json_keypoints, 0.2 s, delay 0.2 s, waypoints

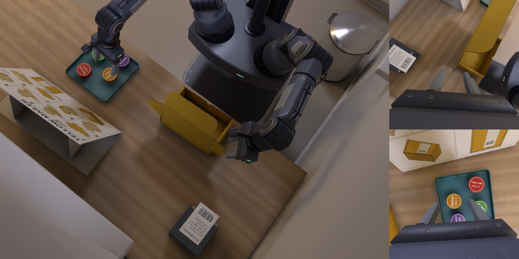R 529 -329 106, 25 -5 -97, -18 -98 0, 72. L 583 198 209, 14 -41 -90, -93 -36 2, 46. Base. Camera 1006 247 1513, -30 -13 -95, -53 85 5
{"right": {"points": [499.2, -323.3, 222.2, 537.4, -283.9, 105.9, 520.6, -374.5, 106.2]}, "left": {"points": [566.1, 247.0, 317.1, 551.8, 186.1, 209.5, 613.3, 209.9, 208.1]}, "base": [0.0, 0.0, 0.000]}

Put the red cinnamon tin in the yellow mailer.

{"right": {"points": [523.9, -404.0, 200.1, 563.3, -365.3, 84.0, 544.4, -455.5, 84.1]}, "left": {"points": [570.7, 245.0, 318.2, 555.8, 184.5, 210.5, 617.4, 207.9, 209.0]}, "base": [0.0, -0.1, 0.000]}
